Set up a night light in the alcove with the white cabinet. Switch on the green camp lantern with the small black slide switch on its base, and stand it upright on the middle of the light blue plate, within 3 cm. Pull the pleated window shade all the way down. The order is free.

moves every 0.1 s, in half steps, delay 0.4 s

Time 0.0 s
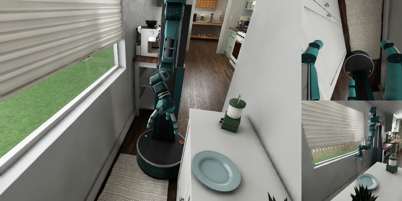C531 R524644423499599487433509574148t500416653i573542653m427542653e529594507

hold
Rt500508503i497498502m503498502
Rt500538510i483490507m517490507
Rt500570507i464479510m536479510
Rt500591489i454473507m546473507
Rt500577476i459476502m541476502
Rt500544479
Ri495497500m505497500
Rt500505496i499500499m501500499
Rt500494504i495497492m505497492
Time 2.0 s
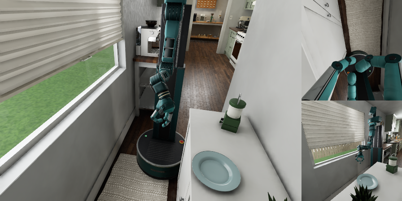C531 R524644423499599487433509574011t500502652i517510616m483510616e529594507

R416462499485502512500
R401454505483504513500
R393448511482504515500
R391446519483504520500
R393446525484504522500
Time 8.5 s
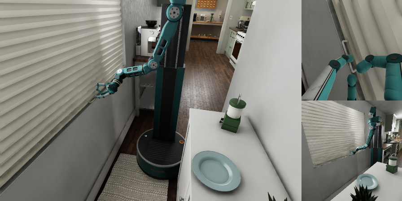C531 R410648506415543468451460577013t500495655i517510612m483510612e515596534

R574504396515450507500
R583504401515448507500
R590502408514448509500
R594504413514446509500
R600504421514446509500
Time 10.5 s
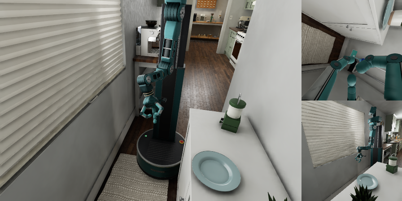C531 R518646435527563427481429432010t500500653i517510612m483510612e531598523

R599472514489446522500
R599468520487448521500
R598466528487448521500
R599466533487448521500
R601472533485448518500
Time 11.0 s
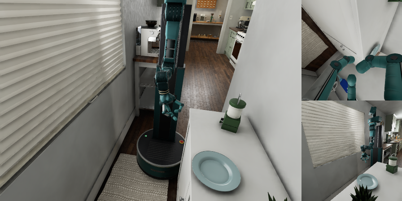C531 R546640437546568443530427438010t500500653i517510612m483510612e535598524

R602478530486452516500
R597496513488464511500
R589512494492478506500
R566520484497490501500
R542518482
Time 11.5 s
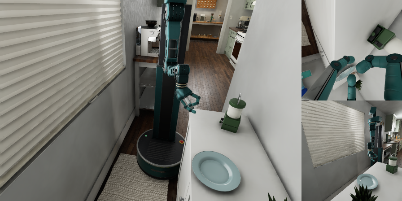C531 R573632445557572459566431471010t500500653i517510612m483510612e538598525

R520512490
R505504497
hold
hold
R513512492
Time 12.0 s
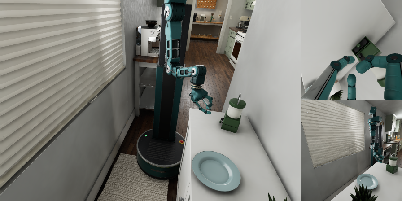C531 R591635443559572464573433484010t500500653i517510612m483510612e543598519

R528526484499502502500
R539534479
R539534479499502502500
R534524480499502502500
R530512485
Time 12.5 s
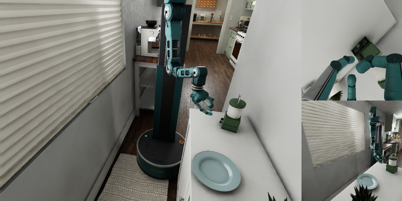C531 R594637442559572464572433484010t500500653i517510612m483510612e544597518

R525500487
R518492491
R508486494
R503480499
R500478500
